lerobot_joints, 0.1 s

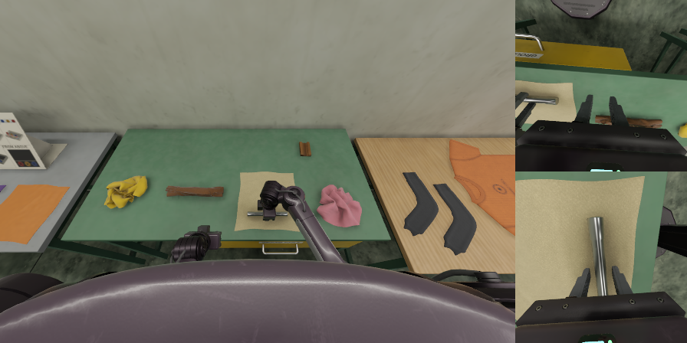R joints 2 1 -22 86 -47 -86 -22, 394 -42 903, 0 3 -100, -100 0 0, 40. L joints -47 11 -18 129 25 -55 -5, 291 178 964, 42 0 -91, 1 100 0, 30. Torso joints 945. Base. Head 0 56. Camera 124 1 1644, 56 0 -83, 0 -100 0
{"right_j1.pos": 2.1, "right_j2.pos": 0.9, "right_j3.pos": -21.7, "right_j4.pos": 86.4, "right_j5.pos": -46.7, "right_j6.pos": -85.6, "right_j7.pos": -21.6, "right_grip.pos": 36, "left_j1.pos": -46.6, "left_j2.pos": 10.7, "left_j3.pos": -18.1, "left_j4.pos": 128.8, "left_j5.pos": 24.8, "left_j6.pos": -55.1, "left_j7.pos": -5.1, "left_grip.pos": 27, "t1.pos": 944.7, "forward.pos": 0.0, "left.pos": 0.0, "turn_left.pos": 0.0, "pan.pos": -0.1, "tilt.pos": 56.1}

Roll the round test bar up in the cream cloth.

{"right_j1.pos": 0.9, "right_j2.pos": -1.2, "right_j3.pos": -19.1, "right_j4.pos": 89.1, "right_j5.pos": -48.3, "right_j6.pos": -89.0, "right_j7.pos": -22.5, "right_grip.pos": 36, "left_j1.pos": -46.6, "left_j2.pos": 10.8, "left_j3.pos": -18.1, "left_j4.pos": 128.9, "left_j5.pos": 24.7, "left_j6.pos": -55.1, "left_j7.pos": -5.1, "left_grip.pos": 27, "t1.pos": 944.7, "forward.pos": 0.1, "left.pos": 0.0, "turn_left.pos": 0.0, "pan.pos": -0.1, "tilt.pos": 56.0}
